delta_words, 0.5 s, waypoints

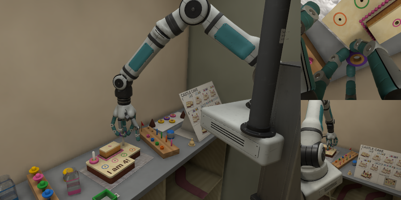R -121 466 921, 0 100 0, -76 0 65, 89, tips 0 -79 147, 10 -3 147, 23 30 147, -24 32 147, -9 -4 147. Camera 1441, 0 31 95, 100 1 0

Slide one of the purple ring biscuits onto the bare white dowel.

R left 3 down 8 tipaway 0 close 15t500500500i499501500m497498499r504497499l501503499
